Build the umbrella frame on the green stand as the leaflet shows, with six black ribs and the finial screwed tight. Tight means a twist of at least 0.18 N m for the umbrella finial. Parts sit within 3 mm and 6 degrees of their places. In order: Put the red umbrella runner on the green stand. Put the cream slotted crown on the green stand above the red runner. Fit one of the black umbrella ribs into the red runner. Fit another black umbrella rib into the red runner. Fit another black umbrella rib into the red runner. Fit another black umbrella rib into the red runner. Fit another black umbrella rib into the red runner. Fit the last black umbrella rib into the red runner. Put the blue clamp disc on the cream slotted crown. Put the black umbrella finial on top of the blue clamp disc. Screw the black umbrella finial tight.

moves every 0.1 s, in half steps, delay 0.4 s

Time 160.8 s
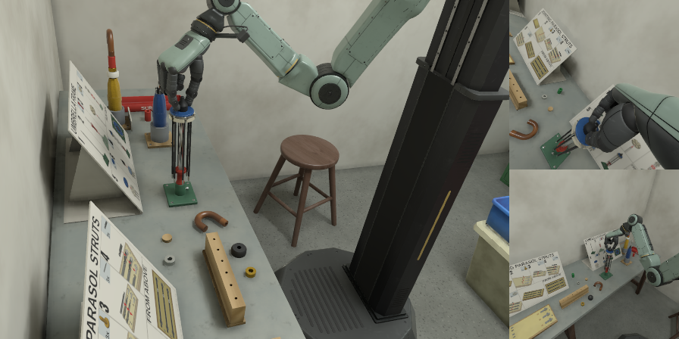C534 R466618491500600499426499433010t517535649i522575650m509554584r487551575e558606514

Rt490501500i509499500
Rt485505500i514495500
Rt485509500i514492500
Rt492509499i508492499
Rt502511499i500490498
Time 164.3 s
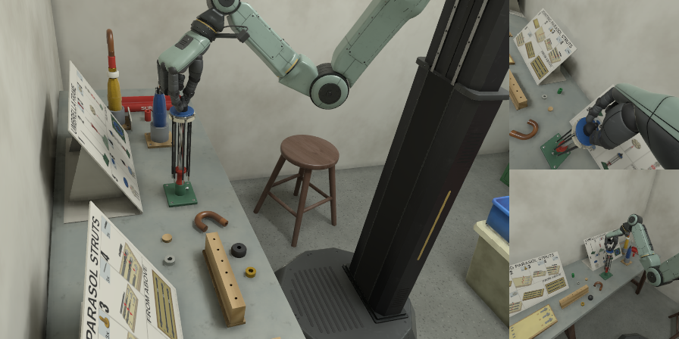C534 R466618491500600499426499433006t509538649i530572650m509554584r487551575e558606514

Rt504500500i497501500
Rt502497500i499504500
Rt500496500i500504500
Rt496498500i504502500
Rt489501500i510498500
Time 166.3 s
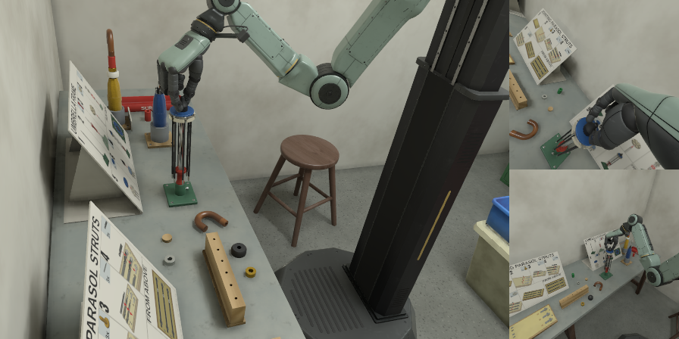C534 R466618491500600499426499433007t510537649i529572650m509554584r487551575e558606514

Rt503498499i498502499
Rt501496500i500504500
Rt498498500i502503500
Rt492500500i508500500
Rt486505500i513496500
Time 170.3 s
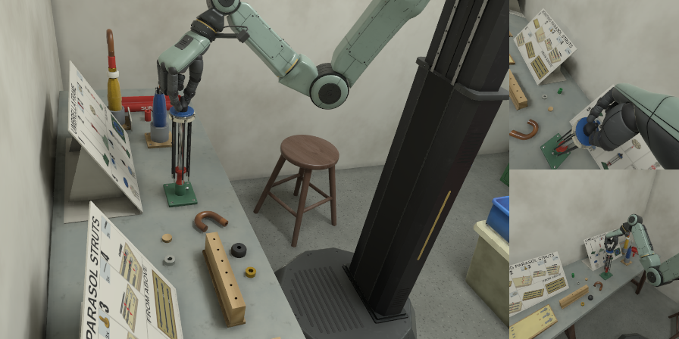C534 R466618491500600499426499433008t510537649i527573650m509554584r487551575e558606514

Rt506496500i499505500
Rt500497500i503503500
Rt491500500i509499500
Rt485505500i514495500
Rt485509500i514492500
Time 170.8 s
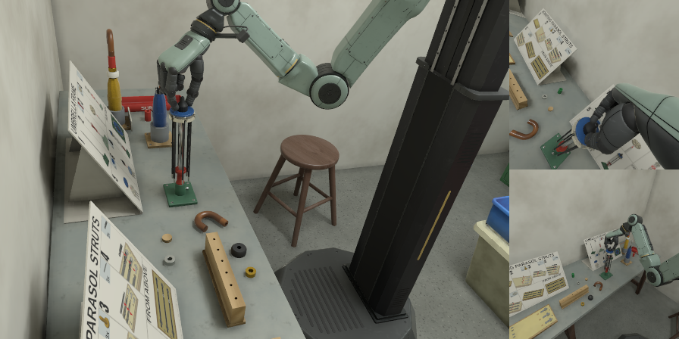C534 R466618491500600499426499433015t518532649i521578650m509554584r487551575e558606514

Rt492510500i508492500
Rt502511499i500490498
Rt509512499i494488497
Rt511512498i493488496
Rt511507500i494491498
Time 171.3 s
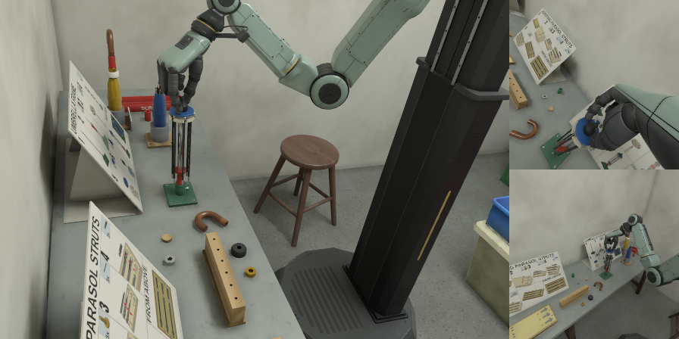C534 R466618491500600499426499433006t502538649i538572651m509554584r487551575e558606514

Rt511507500i494492497
Rt513507499i494492496
Rt514507498i494492495
Rt515507498i493492496
Rt517508498i493492496
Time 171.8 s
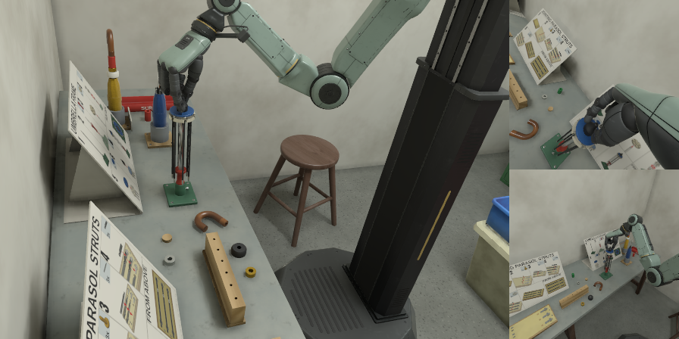C534 R466618491500600499426499433000t504542649i534568651m509554584r487551575e558606514

Rt517509498i493491497
Rt517511498i495490497
Rt517512498
Rt512508498i498492497
Rt509500500i499500499
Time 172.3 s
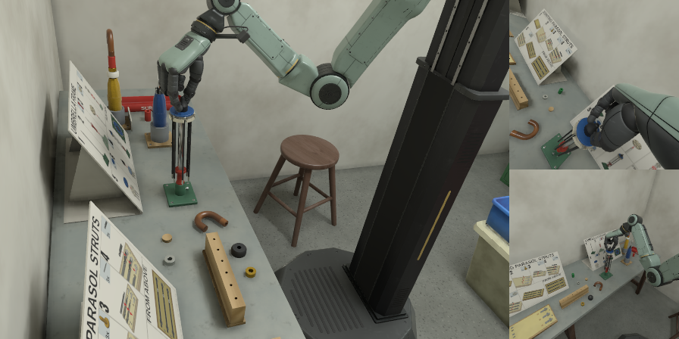C534 R466618491500600499426499433007t507537648i526572650m509554584r487551575e558606514

Rt509494501i499505500
hold
Rt504497500i500503500
hold
hold
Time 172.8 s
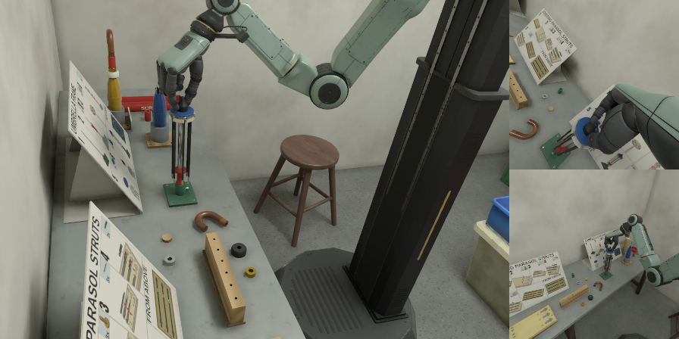C534 R466618491500600499426499433013t515534649i521576650m509554584r487551575e558606514

hold
Rt500501500i499501500m500500502r500499502
Rm499498505r500498504
Ri499501500r500498504
Rt500504500i500496500m500499504
R502500499502500501500t500505500i500494500
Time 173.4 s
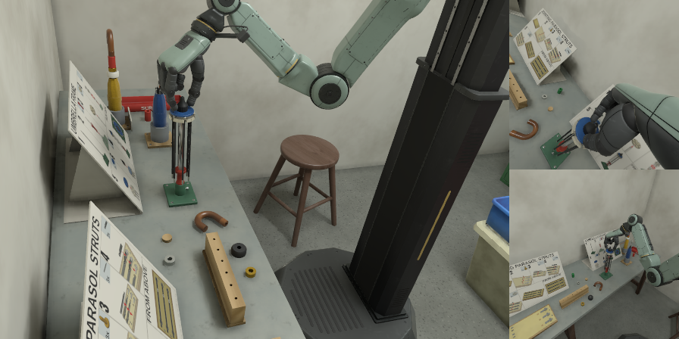C534 R466618491500600499426499433017t519531649i521579650m509554584r487551575e558606514

R504500499502512501500t500505500m500501501
R502500499502538501500t500501500i500498500
R502502501501556498500t502510498i502489497m500500498r500500499
R502500501500562500500t503520494i503479493m500499496r500500496
R500500500502564501500t504527490i505472488
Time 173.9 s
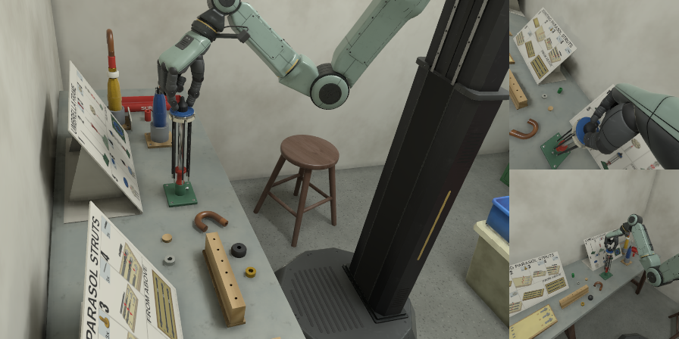C534 R466618491500600499423499436012t519534649i520577651m508552590r487549579e559607513

R500500500502566501500i505472489m500500496r500500496
R501498502502566501500t508527491i505472489m500500496r500500497
R501498504502564501500t511527491m500500496r500500497
R501498502500552500500m500500496r500501497
R501496502500526500500t515526491m500500496r500501497
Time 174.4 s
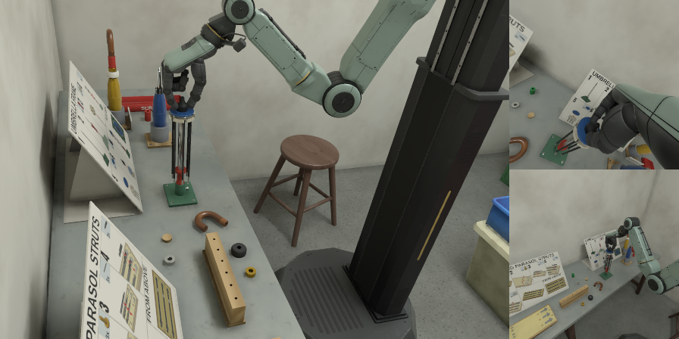C534 R466618490500600500401500488008t514537648i523574650m508552585r487549575e566609508

hold
R501496504502502501500t519526491m500501497r500501497
hold
R501498502t520526491i498473489m500501498r500501498
R502500501
